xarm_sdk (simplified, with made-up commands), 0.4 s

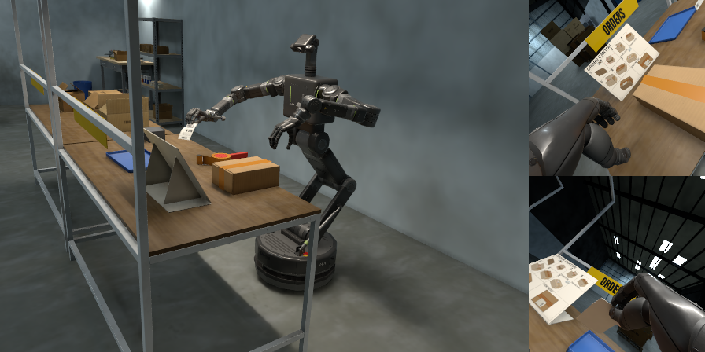R 597 -265 989, 75 43 -50, 43 25 86, 0, tips 15 41 124, 21 52 125, 4 52 125, -12 48 121, -27 50 109. L 496 434 1021, 8 -2 -100, -94 34 -8, 52, tips 15 -13 125, 21 -80 125, 4 -81 125, -13 -81 122, -27 -83 110. Base. Camera 1566 1865 1491, -54 -78 -32, -83 55 5
right.set_servo_cartesian([597.3, -265.4, 989.5, 120.1, 0.2, 119.8])
right.set_gripper_position(0)
right.move_thumb(15.2, 41.4, 123.8)
right.move_index(21.5, 52.4, 125.3)
right.move_middle(4.0, 52.5, 125.3)
right.move_ring(-11.9, 47.6, 120.6)
right.move_little(-27.2, 50.1, 109.3)
left.set_servo_cartesian([495.6, 433.7, 1020.9, -175.4, 0.7, -110.0])
left.set_gripper_position(462)
left.move_thumb(14.7, -13.4, 124.7)
left.move_index(21.2, -80.2, 125.2)
left.move_middle(3.6, -80.8, 125.2)
left.move_ring(-12.6, -80.9, 121.6)
left.move_little(-27.2, -82.7, 109.5)
base.move(0.0, 0.0, 0.0)

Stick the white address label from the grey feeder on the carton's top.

right.set_servo_cartesian([596.6, -267.6, 989.5, 120.1, 0.0, 119.7])
right.move_thumb(17.1, 52.2, 119.8)
right.move_index(20.7, 45.5, 122.5)
right.move_middle(4.3, 48.3, 123.5)
right.move_ring(-11.8, 48.2, 120.9)
right.move_little(-27.9, 50.9, 109.2)
left.set_servo_cartesian([495.2, 431.5, 1021.8, -175.5, 0.8, -110.0])
left.set_gripper_position(465)
left.move_thumb(14.6, -13.6, 124.7)
left.move_ring(-12.6, -81.0, 121.5)
left.move_little(-27.3, -82.6, 109.5)
base.move(-69.2, 64.1, 10.5)
